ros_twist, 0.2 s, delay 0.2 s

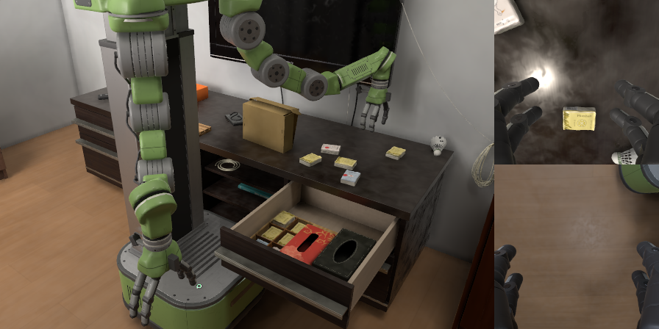R 317 -414 546, 0 0 -100, 0 100 0, 126, tips 18 -74 147, 18 74 147, -18 74 147, -18 -74 147. L 363 675 611, 1 0 -100, 7 100 0, 82, tips 18 49 147, 18 -49 147, -18 -49 147, -18 48 147. Base. Camera 898 -885 1271, -52 71 -47, 80 59 0

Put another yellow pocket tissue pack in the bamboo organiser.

right_twist: {linear: {x: 0.000, y: 0.000, z: 0.000}, angular: {x: 0.00, y: 0.00, z: 0.00}}
right_gripper: {position: 0.126}
right_thumb: {thumb_x: 0.000, thumb_y: 0.000, thumb_z: 0.000}
right_index: {index_x: 0.000, index_y: 0.000, index_z: 0.000}
right_middle: {middle_x: 0.000, middle_y: 0.000, middle_z: 0.000}
right_ring: {ring_x: 0.000, ring_y: 0.000, ring_z: 0.000}
left_twist: {linear: {x: 0.001, y: 0.002, z: -0.002}, angular: {x: 0.00, y: 0.00, z: 0.00}}
left_gripper: {position: 0.082}
left_thumb: {thumb_x: 0.000, thumb_y: 0.000, thumb_z: 0.000}
left_index: {index_x: 0.000, index_y: 0.000, index_z: 0.000}
left_middle: {middle_x: 0.000, middle_y: 0.000, middle_z: 0.000}
left_ring: {ring_x: 0.000, ring_y: 0.000, ring_z: 0.000}
cmd_vel: {linear: {x: 0.184, y: -0.001}, angular: {z: 0.00}}
